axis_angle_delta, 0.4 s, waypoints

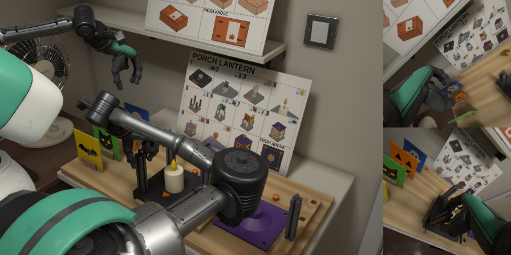R 446 69 981, 1 1 -100, 100 -6 1, 30, tips 15 24 125, 24 68 126, 6 69 125, -10 42 58, -22 41 52. L 574 228 1106, 0 1 -100, -100 2 0, 40, tips 15 -19 124, 24 -74 125, 7 -74 125, -10 -41 66, -21 -39 59. Base. Camera -119 -508 1556, 69 51 -52, 59 -81 0

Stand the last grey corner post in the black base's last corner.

right position: 0.6 -3.0 6.6; gripper: 4.1; thumb: 0.0 -0.5 0.0; index: 0.0 0.7 0.0; middle: 0.0 0.6 0.0; ring: 0.0 -0.1 0.7; little: 0.0 -0.1 0.4
left position: 0.0 0.0 0.0; gripper: 4.0; thumb: 0.0 0.1 0.0; index: 0.0 -0.1 0.0; middle: 0.0 0.0 0.0; ring: 0.0 0.0 0.0; little: 0.0 0.0 0.0
base: 0.0 0.0 0.0
